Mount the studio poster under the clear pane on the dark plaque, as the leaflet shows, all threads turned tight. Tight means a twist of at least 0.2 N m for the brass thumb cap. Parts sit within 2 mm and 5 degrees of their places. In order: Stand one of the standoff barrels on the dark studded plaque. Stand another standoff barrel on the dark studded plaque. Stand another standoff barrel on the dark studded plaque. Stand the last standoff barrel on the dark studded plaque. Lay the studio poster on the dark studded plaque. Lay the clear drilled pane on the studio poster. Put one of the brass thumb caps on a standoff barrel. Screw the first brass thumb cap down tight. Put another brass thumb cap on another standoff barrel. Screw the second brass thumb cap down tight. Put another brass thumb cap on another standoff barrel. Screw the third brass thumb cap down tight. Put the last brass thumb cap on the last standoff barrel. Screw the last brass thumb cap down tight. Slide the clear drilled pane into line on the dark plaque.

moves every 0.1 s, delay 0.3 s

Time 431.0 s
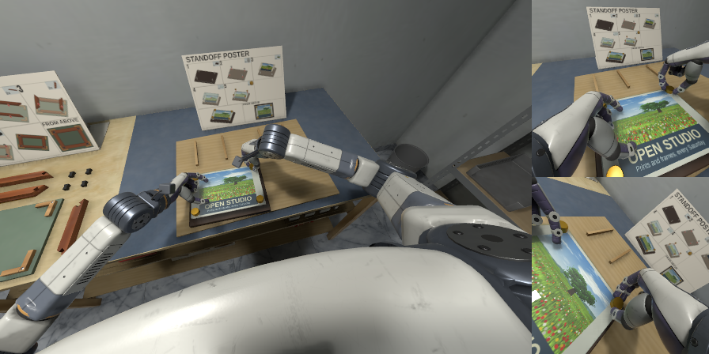C556 R488632351500600500443500582017t516530624i524561625m507562625r490540563l479539557e582603315 L449632324557581516522504403039t519492624i521412626m505464572r491466563l480465559e381609224 E485556

R500500500500510500500t502528489i499487496m497486494l500500498
R500500500500515500500r500501497l500501498
R500500501500517500500l500501498
R500500501500518500500t504529488i498486495m500485493
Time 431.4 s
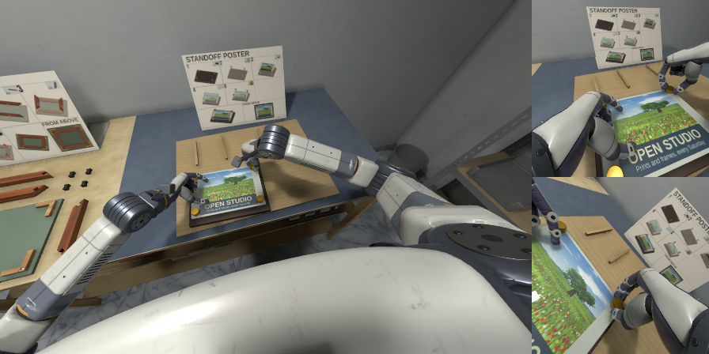C556 R488632351500600500445500584017t515530624i523562625m506562625r490540559l479540554e582603315 L449632324557581516522504403039t519492624i521412626m505464572r491466563l480465559e381609224 E485556

R501500501500518500500t505531487i498486494m500484492r499501499l500501499
R501500501500515500500t507535484i497484493m500482491
Rt509538482i496483493m500480490r499501499l500501499
Rr500502499
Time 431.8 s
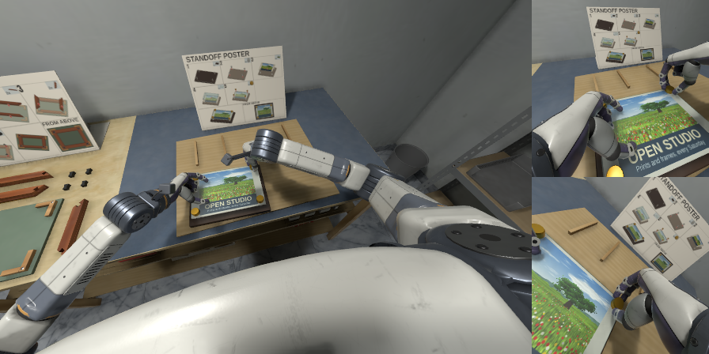C556 R488632351500600500466500594016t512530624i524560625m505562625r490541557l479541552e577606314 L449632324557581516522504403039t519492624i521412626m505464572r491466563l480465559e381609224 E485556

Rt511538481
Rt509538481
Rt509537483i496484493m494481491
Rt510536484
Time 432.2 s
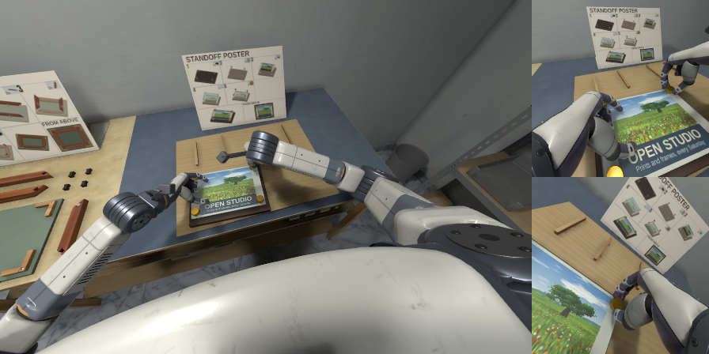C556 R489632351500600501476499597016t512530624i524560625m511562625r490543556l478542551e574608314 L449632324557581516522504403039t519492624i521412626m505464572r491466563l480465559e381609224 E485556

R499500500499501500500t510535485i497485494
R500500500499504500500t511534485m497482491
R500500500500508500500
R500500500500510500500t512534485
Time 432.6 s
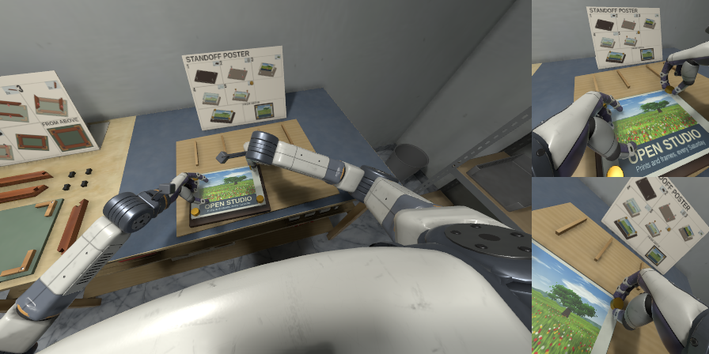C556 R488632351500600501475499597017t511530624i523561625m508562625r490543556l478542551e574608314 L449632324557581516522504403039t519492624i521412626m505464572r491466563l480465559e381609224 E485556

R500500500500510499500
R500500500499507499500
Lt496499500
Rt514534485m497481491
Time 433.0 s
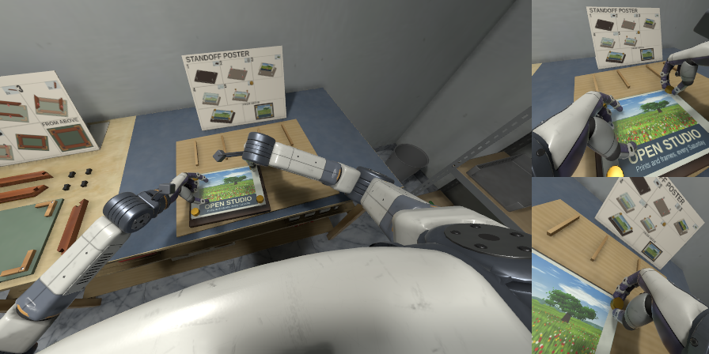C556 R488632351500600501485499599016t511530624i524560625m508562625r490543556l478542551e572609314 L449632324557581516522504403039t519492624i521412626m505464572r491466563l480465559e381609224 E485556

hold
Rt515534485
hold
Rt516535484i497485494
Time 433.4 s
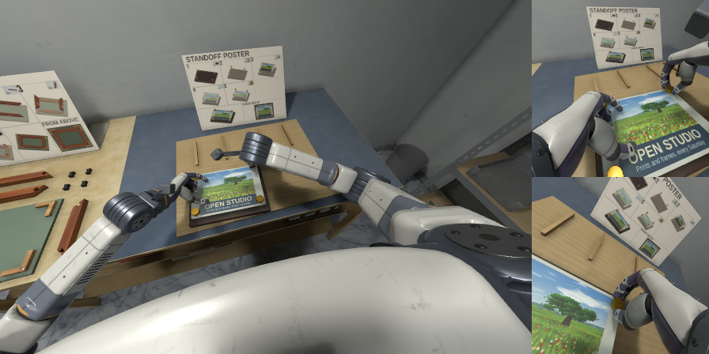C556 R488632351500600500489500599016t511530624i524560625m508562625r490543556l478542551e570609314 L449632324557581516522504403039t519492624i521412626m505464572r491466563l480465559e381609224 E485556

hold
R500500500500503500500
R500500500500506500500
R500500500500507500500 Lt497499500
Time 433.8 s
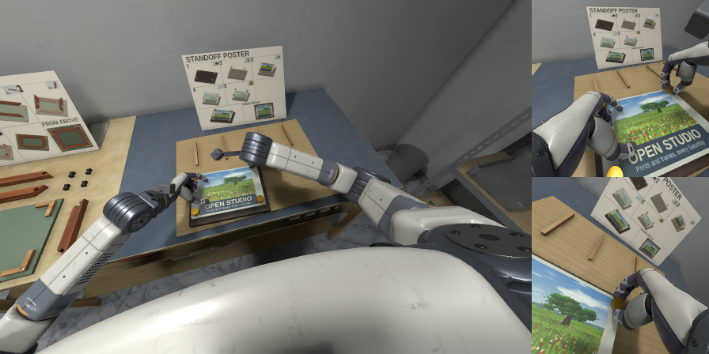C556 R488632351501600500489500599016t512530624i524560625m507562625r490543556l478542551e570609314 L449632324557581516522504403039t519492624i521412626m505464572r491466563l480465559e381609224 E485556

hold
Rt516534484
hold
Lt498499501
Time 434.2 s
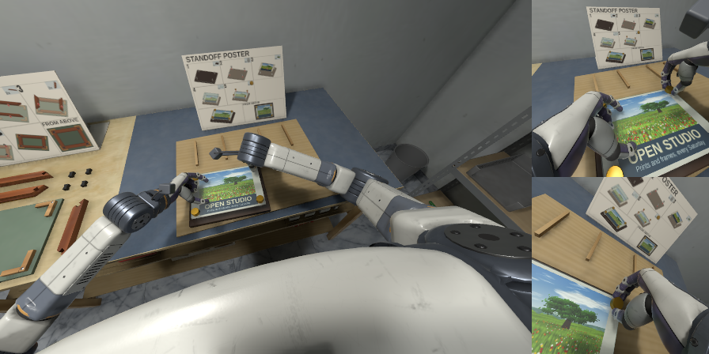C556 R488632351500600500494500600016t512530624i525560625m507562625r490543556l478542551e568610314 L449632324557581516522504403039t519492624i521412626m505464572r491466563l480465559e381609224 E485556

hold
hold
R499500501500503500500 Lt498500500
R499500501500504500500t516535483i496484493
hold
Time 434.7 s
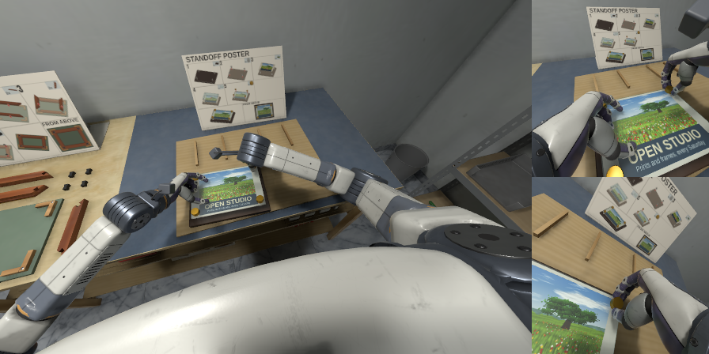C556 R488632351500600500495500600016t513530624i525560625m507562625r490543556l478542551e568610314 L449632324557581516522504403038t519491624i521412626m505464572r491466563l480465559e381609224 E485556

Lt497500500
hold
Rt517536482i496483493m498481490
Lt496500500
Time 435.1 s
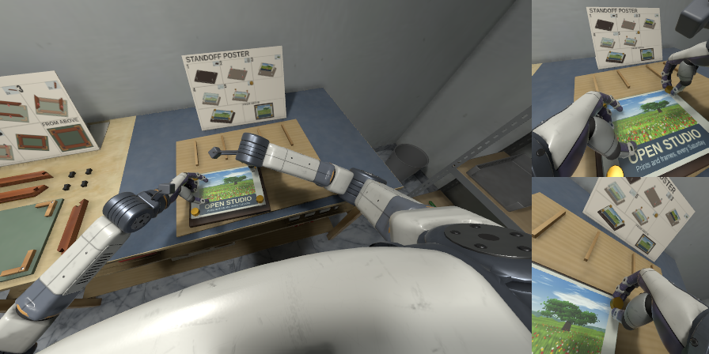C556 R488632351501600500497500600016t513530624i524560625m507562625r490543556l478542551e567610314 L449632324557581516522504403038t519491624i521412626m505464572r491466563l480465559e381609224 E485556

hold
Rt507535483m497480490 Lt495499500
R499499498500503501500t490512494i500491496m498490495
R499499497500506500500t488507498i500491497m499490496e494499501 Lt494497500
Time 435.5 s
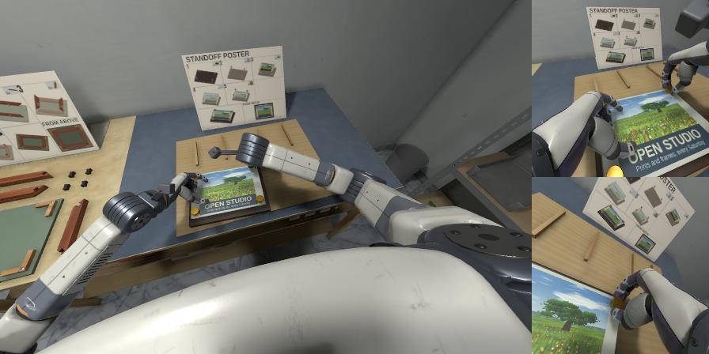C556 R488632351500600500497500600015t522531624i523560625m508562625r490543556l478542551e567610314 L449632324557581516522504403038t519491624i521412626m505464572r491466563l480465559e381609224 E485556

R499499497499507500500t489505500i500492498m502492497
R499500497m501491496 Lt494497500
Rt488479510i502507503m501505503r500499502l501499502
R500500500500500500500i502507503m501507503r500497507l501498507 L500500500500500500500
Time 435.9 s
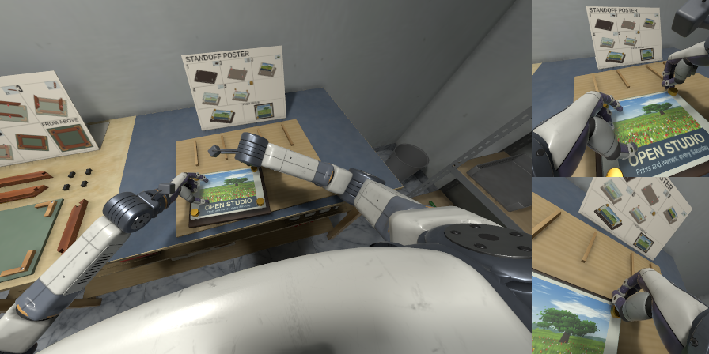C556 R488632351500600501502499600000t531556614i521551621m504552622r490543556l478542550e566610313 L449632324557581516522504403040t519493624i521412626m505464572r491466563l480465559e381609223 E485556

Rt488481509m501507504
Rt489486505i501505502m501504502r500499505
Rt490492502m501500500r500500502 Lt498499500
Rt489492502m500498499r500500502l500500502 Lt500499500
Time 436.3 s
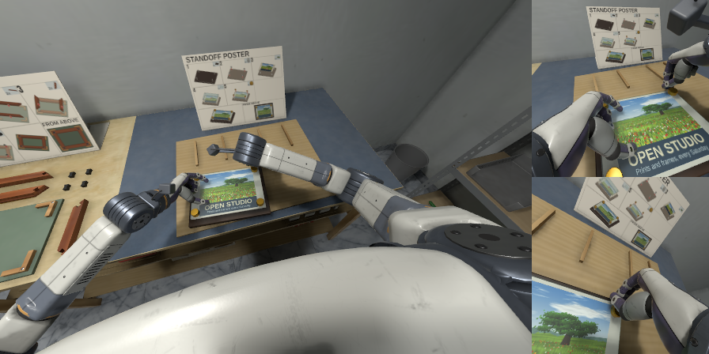C556 R488632351500600500505500600000t530549619i522553624m506556625r490542558l479541553e565610314 L449632324557581516522503403040t518492624i521412626m505464572r491466563l480465559e381609224 E485556

Rt487491502i501500500r500500502 Lt501499500
R501501499t486491502r500500502 Lt502499500
R501501501t487492501r500500502 Lt503500500
R500501502t488492501
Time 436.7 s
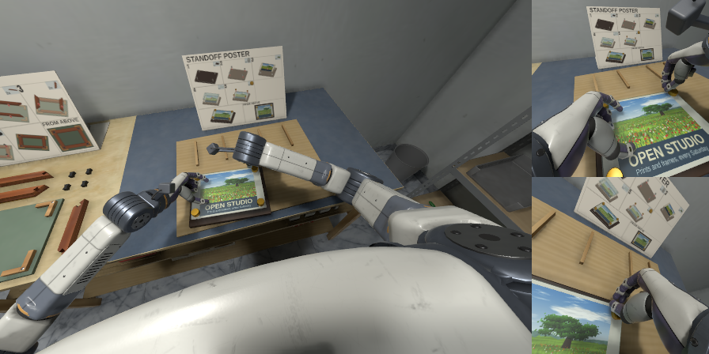C556 R488632352499600500506500600004t522540623i523558626m507559626r490541563l479540558e566610314 L449632324557580516522503403039t517492624i521412626m505464572r491466563l480465559e382609224 E485556

R500500502t491494501
R499499502 Lt495499500
R500499502t495498500 Lt492499500
Rt497499500 Lt492498500
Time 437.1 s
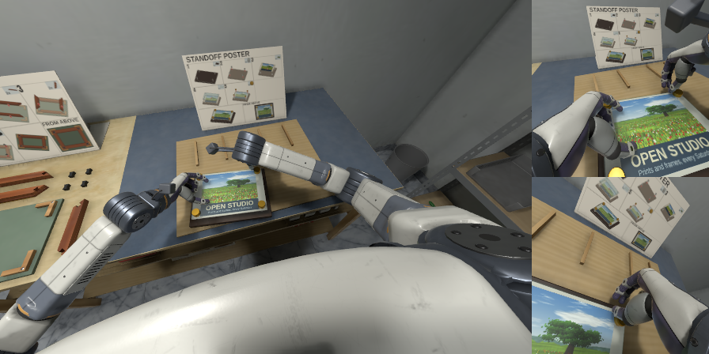C556 R488631352500600500506500600009t513534625i524558626m506558626r490540566l479540559e565610314 L449632324557581516522503403039t520492624i521412626m505464572r491466563l480465559e382609224 E485556

Rt498501499 Lt493499499
Rt499502499
Rt500502499 Lt497500500
Rt501502499 Lt499500500
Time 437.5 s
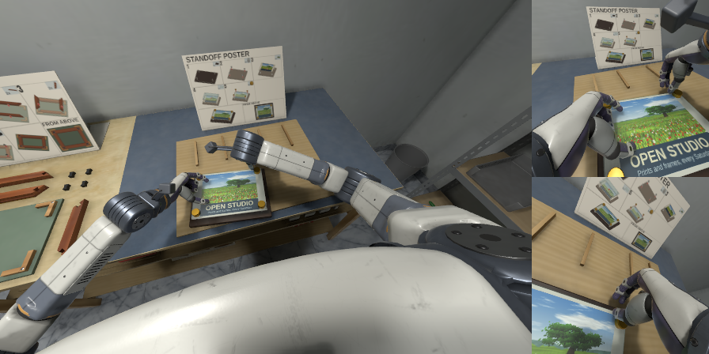C556 R487631353500600500506500600012t510531625i524558626m506558626r490540566l479540559e564610314 L449632324557580516522503403038t517491624i521412626m505464572r491466563l480465559e382609224 E485556

Rt502503500 Lt502500500
Rt502502500 Lt504501500
R500499500t503502500 Lt506501500
R500497500t503501500 Lt506501500
R500494500 Lt498500500
R499492500 Lt492499500
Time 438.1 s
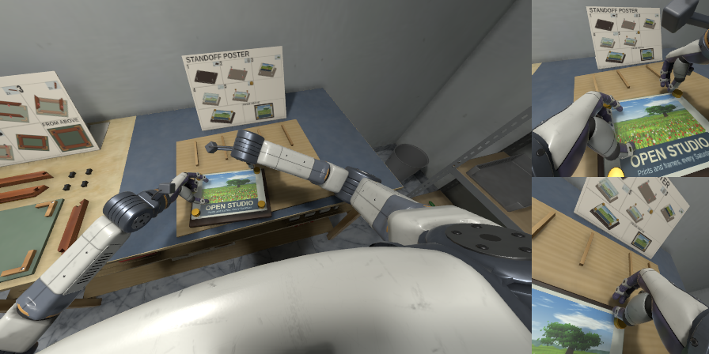C556 R487631353500600500506500600008t512535625i524558626m506558626r490540566l479540559e564610315 L449632324557581516522503403038t517491624i521412626m505464572r491466563l480465559e381609224 E485556

R499491500 Lt490499500
R500492500 Lt493499500
R500493500 Lt495499500
Lt497499500
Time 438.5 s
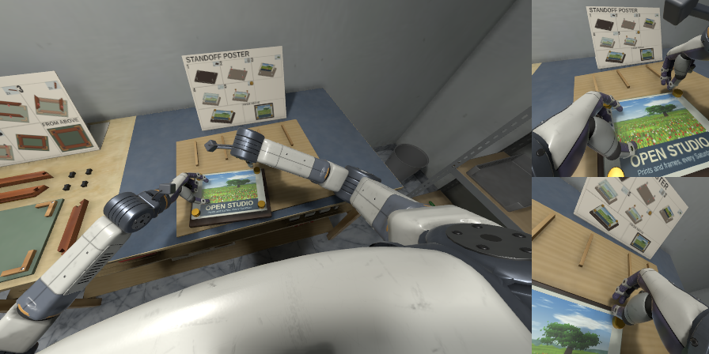C556 R487629353500600500506500600007t515536625i524558626m506558626r490540566l479540559e564609315 L449632324557581516522503403039t519492624i521412626m505464572r491466563l480465559e381609224 E485556

Lt499500500
Lt502500500
Lt503500500
Rt500498500i500501500m500502500 Lt504500500
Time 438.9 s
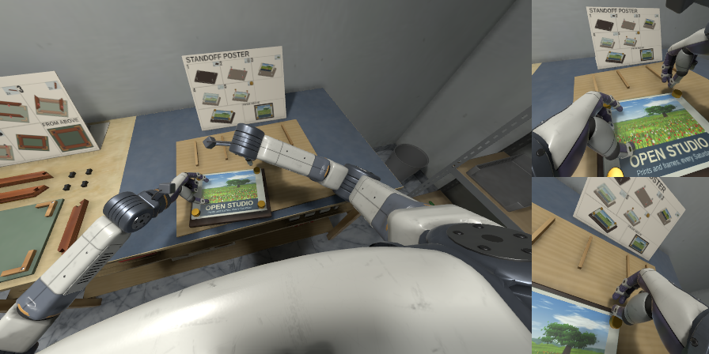C556 R487627353500600500506500600007t515536625i524558626m506558626r490540566l479540559e563608316 L449632324557580516522503403038t516491624i521412626m505464572r491466563l480465559e381609224 E485556

R501500499500498500500t500486500i500513500m500514500 Lt504500500
R502500497500494500500t500485500i500515500m500515500 Lt499500500
R503500496500489500500 Lt493499500
R504501495500485500500 Lt491499500
R504501495500483500500t500498500
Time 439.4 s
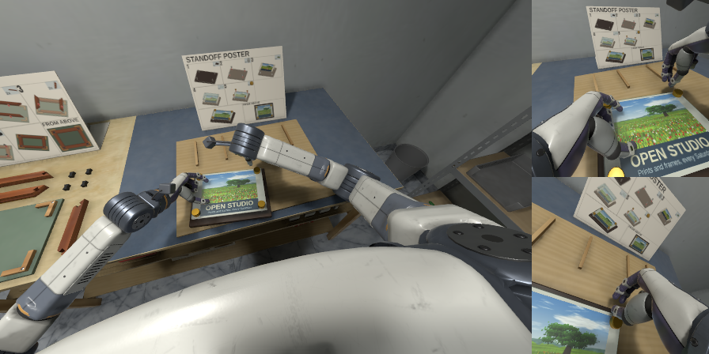C556 R487627353500600500505500600013t515533625i524561626m506561626r490540566l479540559e563608316 L449632324557581516522503403038t520491624i521412626m505464572r491466563l480465559e382609224 E485556

R503501495500483500500
R503500496500485500500 Lt497500500
R502500496500488500500 Lt499500500
R502500497500492500500 Lt501500500
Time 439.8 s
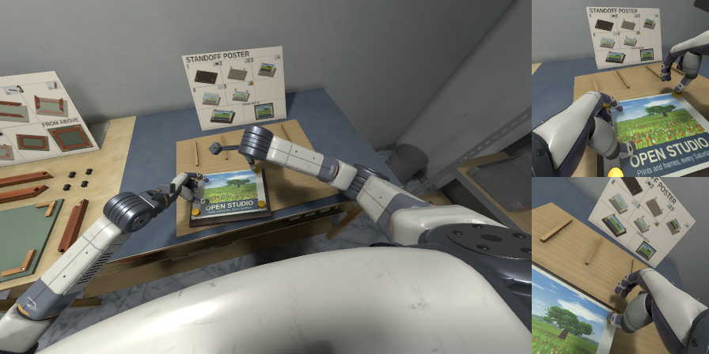C556 R488627351500600500486500599037t515521625i524573626m506573626r490540566l479540559e569608315 L449632324557580516522503403038t516491624i521412626m505464572r491466563l480465559e381609224 E485556

R501501498499495500500e508496501 Lt502500500
R501501499499497500500 Lt503501500
R501500499500498500500 Lt504501500
hold
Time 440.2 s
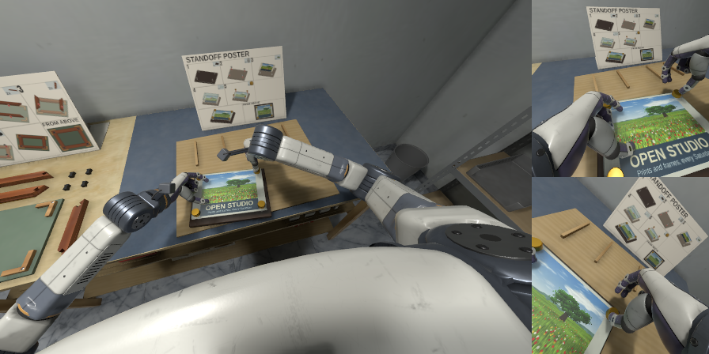C556 R489627349500600501469500595038t515520625i524573626m506573626r490540566l479540559e575606315 L449632324557580516522503403038t517491624i521412626m505464572r491466563l480465559e381609224 E485556

Lt498500500
Lt493499500
Lt491499499
hold
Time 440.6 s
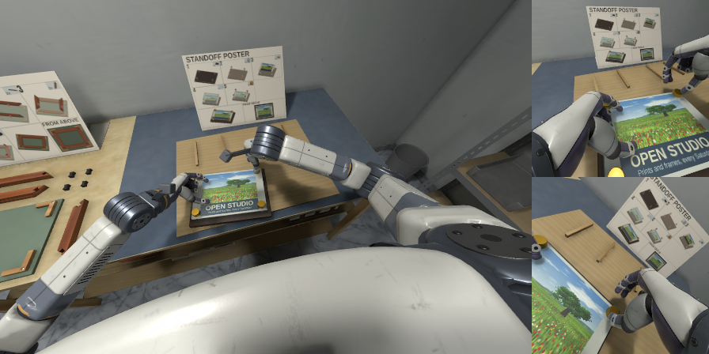C556 R490627349500600500466500594038t515520625i524573626m506573626r490540566l479540559e577605315 L449632324557581516522503403039t521491624i521412626m505464572r491466563l480465559e382609224 E485556

hold
Lt497500500
R501501499500497500500 Lt499500500
R505503495500490500500 L499502500t501500500
R509506493500485500500 Lt503500500
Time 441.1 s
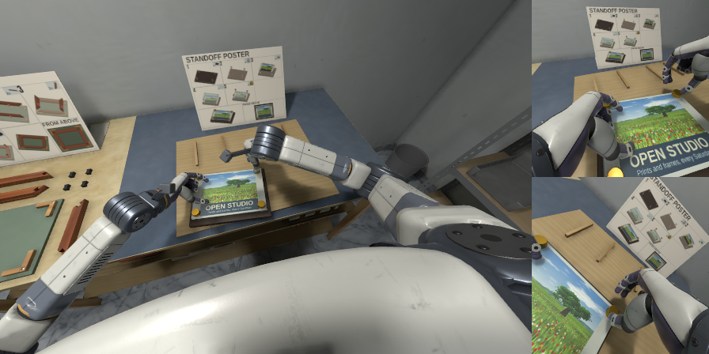C556 R490627349500600500467500594038t515520625i524573626m506573626r490540566l479540559e577605315 L449632324557580516522503403038t516491624i521412626m505464572r491466563l480465559e381609224 E485556

R507511495500487500500 L500502500t504501500
R503513498499492500500 L500502500t505501501
R500511500 L500502500
R500507500 L499502500
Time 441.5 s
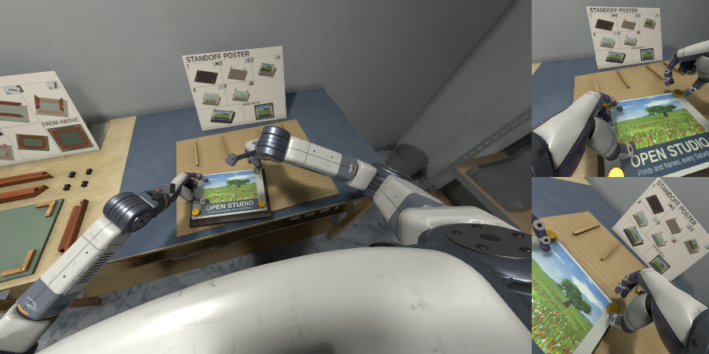C556 R492628347500600500456500590038t515520625i524573626m506573626r490540566l479540559e582605314 L449632324557580516522503403038t517491624i521412626m505464572r491466563l480465559e382609224 E485556

L500501500t498499500
Lt494499500
Lt491499499
Lt489499499
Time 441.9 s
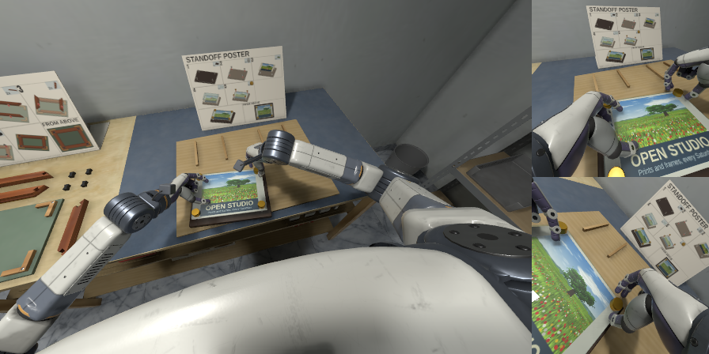C556 R492632347500600500450501587038t515520625i524573626m506573626r490540566l479540559e584605312 L449633324557580516522503403039t523492625i521412626m505464572r491466563l480465559e382609223 E485556

Lt488498499
Rt500499500 Lt488498499
hold
hold
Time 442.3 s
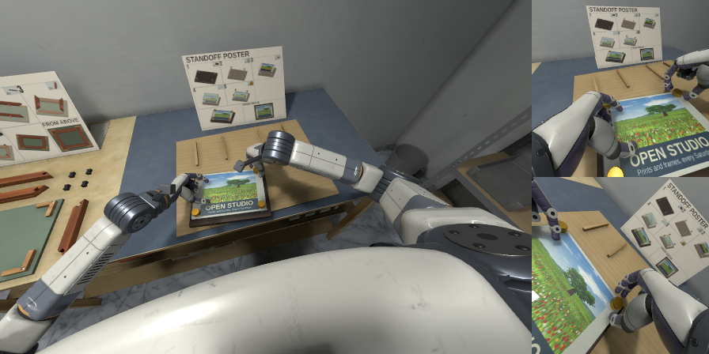C556 R492632347500600500450501587037t515521625i524573626m506573626r490540566l479540559e584605312 L449633324557580516522503403039t520491624i521412626m505464572r491466563l480465559e381609224 E485556

Rt500502500i500496500m500497500 Lt493499500
Rt500512500i500486500m500487500 Lt495499500
R499500500 Lt497500500
Rt500512500i499493500m500488500 Lt499500500
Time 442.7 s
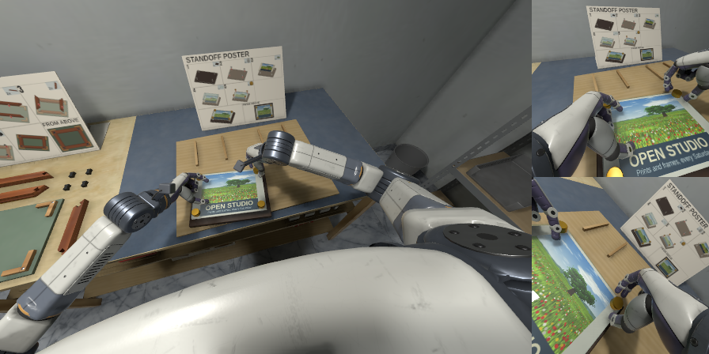C556 R492632347500600500450501587038t515521624i524573626m506573626r490540566l479540559e584605312 L449632324558580516522503403038t516491624i521412626m505464572r491466563l480465559e381609224 E485556

Rt500502499i499496498m500496499 Lt500500501
R499501499t501517495i498486496m499492496r500500498l500500499 Lt501500500
Rt503530488i497479493m499486492r500500497l500500497
Rt505537483i497480492m499482490
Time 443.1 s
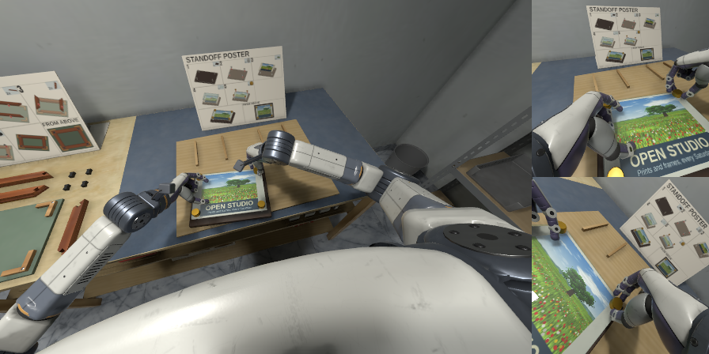C556 R492632347500600500450500587022t515528625i524567627m507562627r490540566l479540559e584605312 L449632324557580516522503403038t518491624i521412626m505464572r491466563l480465559e381609224 E485556

Rt504528489i497486495m499486493r500500497l501501498
Rt504527489i497487495r500500497l501501498
Rt504528488i497486495l501501498 Lt498500500
Rt504527490i498487496m500487494r500500497l500500498 Lt497500500
Rt505531488i498485495m500485493l500500498 Lt496500500
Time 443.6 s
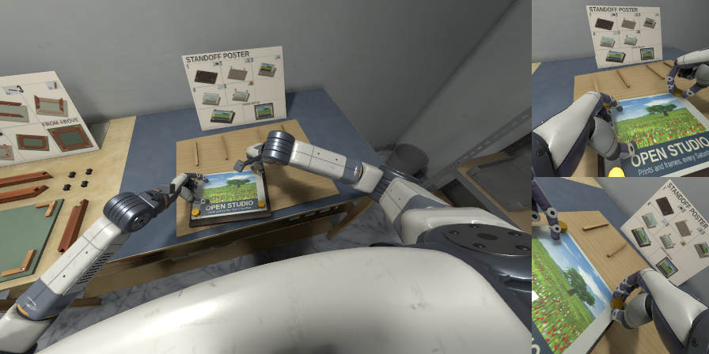C556 R492632347500600500450500587016t515530624i524560625m507561625r490540563l479540556e584605312 L449633324557581516522503403039t520491624i521412626m505464572r491466563l480465559e381609224 E485556

R500500500500504500500t504527490i498487495m500487494r500501497l500500498
R500500500500510500500t504526490m500488494l500501498 Lt495499500
R499500500500515500500m500487494r500501498l500501498
R499500500500517500500t505530488i497486495m500485493r500501498
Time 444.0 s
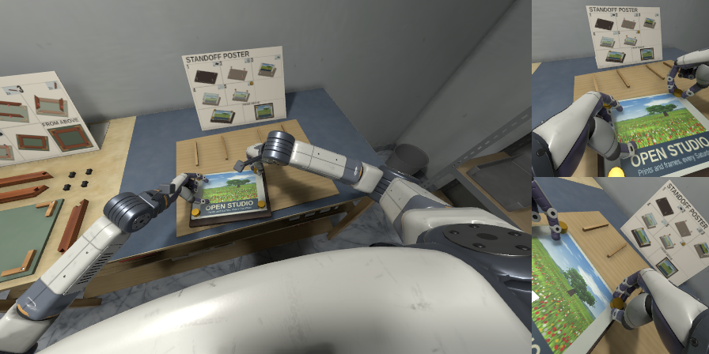C556 R492632347500600500450500587016t514530624i524560625m505561625r490540559l479541553e584605312 L449633324557580516522503403038t519491624i521412626m505464572r491466563l480465559e381609224 E485556

R500500500500517500500t507534485i496484493m500483491
R500500501500516500500t509536484i496483493m499482491r499501499
R500500501500512500500r499501499
Rt512535484
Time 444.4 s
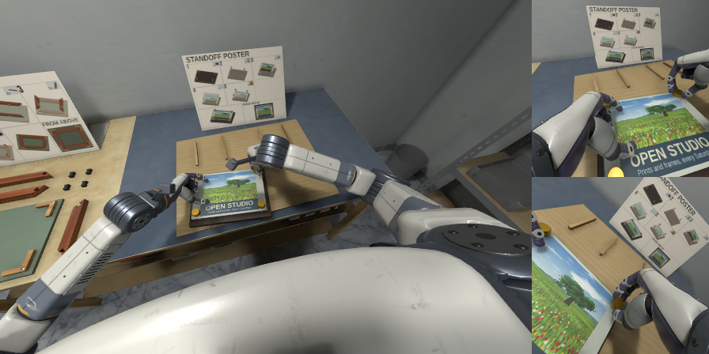C556 R492632347500600500468500595016t511530624i525560625m506562625r490542557l478542551e580608311 L449633324557580516522503403038t519491624i521412626m505464572r491466563l480465559e381609224 E485556

Rm501482491
Lt496500500
Rt514533485m502483491
Lt497500500
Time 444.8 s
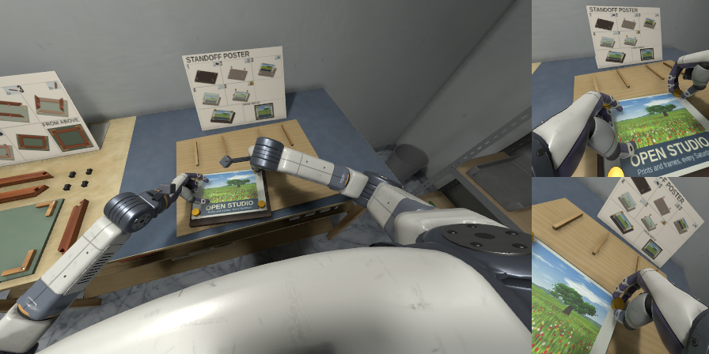C556 R492632347499600500481500598014t509531623i525559625m503561625r490543556l478542551e576610311 L449633324557580516522503403038t519491624i521412626m505464572r491466563l480465559e382609224 E485556

Rt514531487i496484494m500485493
R499500500499501499500
R499500500499505499500t513531487 Lt498500500
R499500500500509500500t513529488m500486493
R500500501500511500500
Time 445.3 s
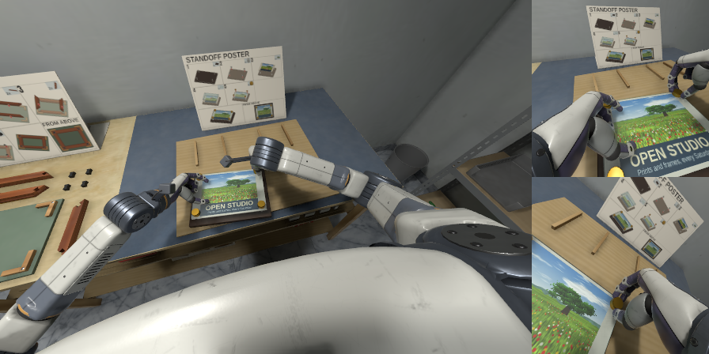C556 R492632347499600500481499598015t511530624i525560625m506561625r490543556l478542551e576610311 L449633324557580516522503403038t519491624i521412626m505464572r491466563l480465559e381609224 E485556

R500500500500509500500
R500500500500506500500
Lt497500500
Lt496500500
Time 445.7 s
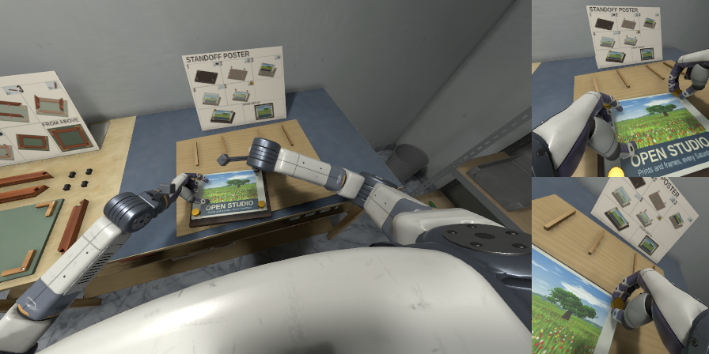C556 R492632347500600500490500599015t514530624i526559625m505561625r490543556l478542551e574611311 L449633324557580516522503403038t519491624i521412626m505464572r491466563l480465559e382609224 E485556

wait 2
R500500501499504499500e497498503
R500500501499506500500 Lt495499500
R500500500500506500500
R500500500500503500500
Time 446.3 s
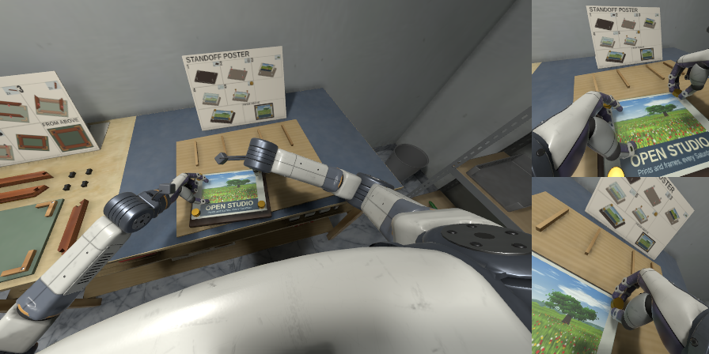C556 R492632347499600500494500600015t514530624i526559625m505562625r490543556l478542551e572612311 L449633324557580516522503403038t519491624i521412626m505464572r491466563l480465559e381609224 E485556

hold
hold
R500500500500504500500t511530487i495484493
R500500500500508500500 Lt496500500
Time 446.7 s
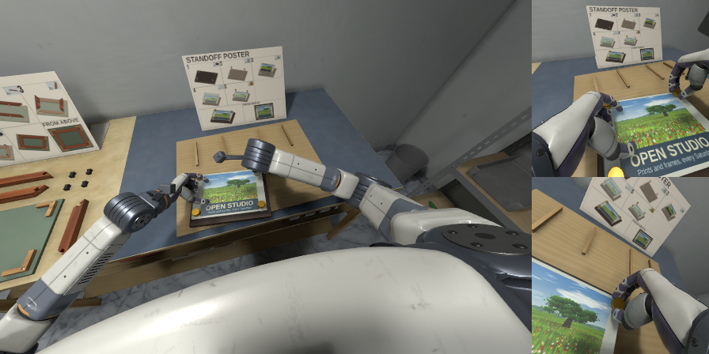C556 R492632347499600500500500600015t514530624i525558625m505562625r490543556l478542551e571612311 L449633324557580516522503403038t519491624i521412626m505464572r491466563l480465559e382609224 E485556

hold
Rt510531487m500483492 Lt497500500
R502499500t500529487i497485493m500481490
Rt494519491m500485493
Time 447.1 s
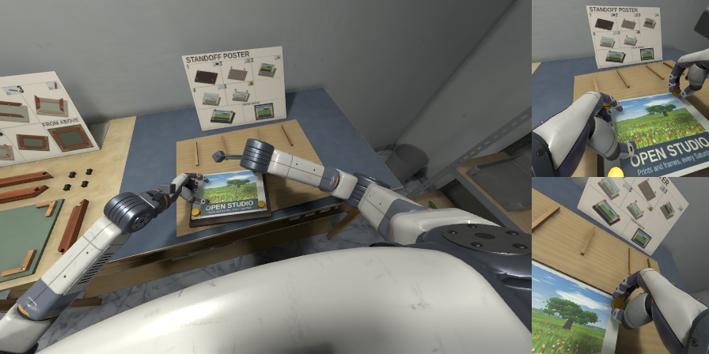C556 R492632347499600500504500600016t515530624i524559625m505562625r490543556l478542551e569612311 L449633324557580516522503403038t519491624i521412626m505464572r491466563l480465559e381609224 E485556

Rt493515493i499488495m499487494 Lt496498500
R497498497500500500500t493512495i499488496m499490496
Rt493508496i499488496m499492496
Rt491485507i500502501m501506503r500498510l501497508
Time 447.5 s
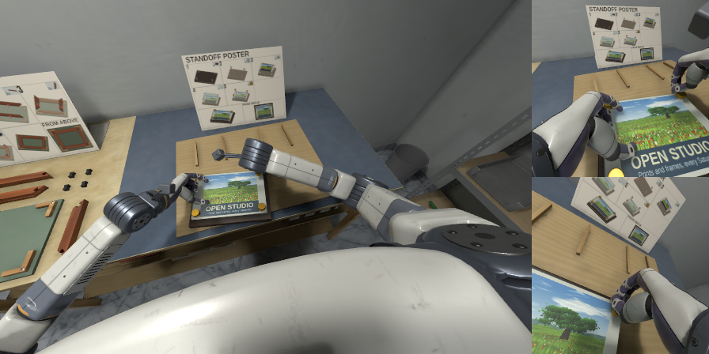C556 R493633347500600500507500600000t526549618i522553623m506554622r490543556l478542551e569612311 L449633324557580515522503403040t519493624i521412626m505464572r491466563l480465559e381609223 E485556

R498499498t491486506
R500500500500500500500m501506502 L499500500500500500500
Rt490489504r500500502 Lt495498500
Rt489488504m501500500r500500501 L500500500
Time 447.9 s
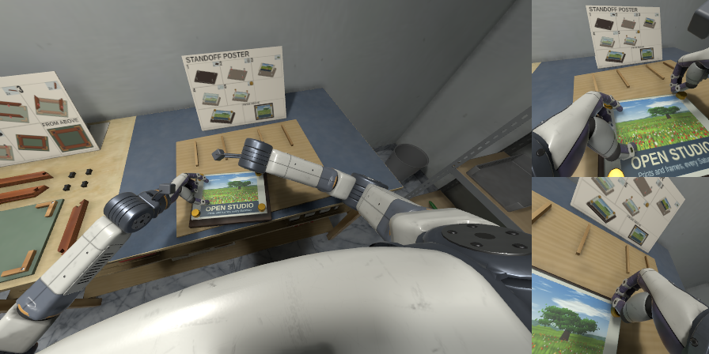C556 R493632347500600500507500600000t525549619i523556625m506554624r490542557l478541552e569612311 L449633324557580515522503403040t519493624i521412626m505464572r491466563l480465559e381609223 E485556

R502502498t488487504m500498500 Lt497499500
Rt487486503 Lt498499500
Rt486485503 Lt499499500
Rt486485502 Lt500499500
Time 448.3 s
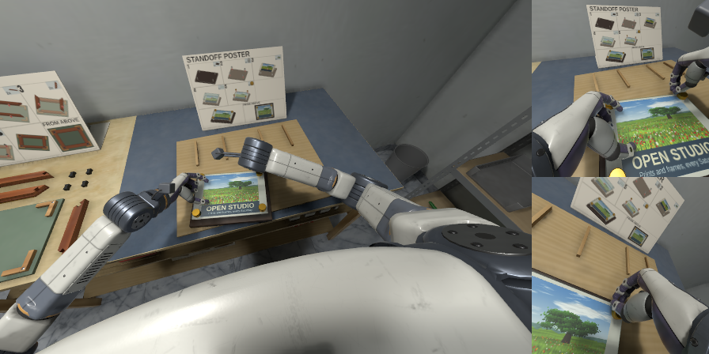C556 R492632348499600501508499600000t522543622i524558626m507560626r490540565l479539559e569612311 L449633324558580515522502403039t518492624i521412626m505464572r491466563l480465559e382609224 E485556

Rt487485502 Lt501499501
Rt488485501
Rt489486501
hold
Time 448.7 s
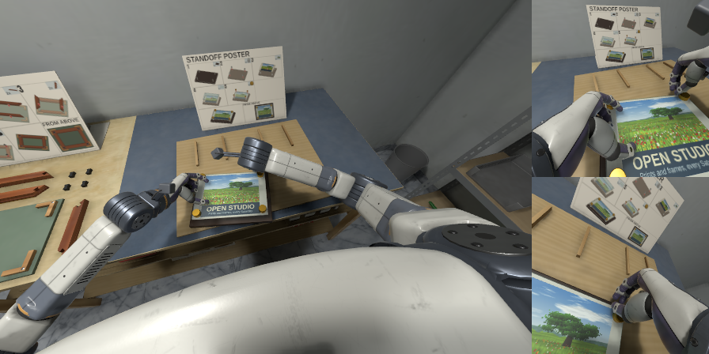C556 R492632347499600501508499600003t517540624i524558626m506558626r490540566l479539559e569612311 L449633324558580515522503403039t518492624i521412626m505464572r491466563l480465559e382609224 E485556

Rt494492500 Lt498499500
R501502499t496494500 Lt497499500
R500502500 Lt496499500
R498501502t498496501
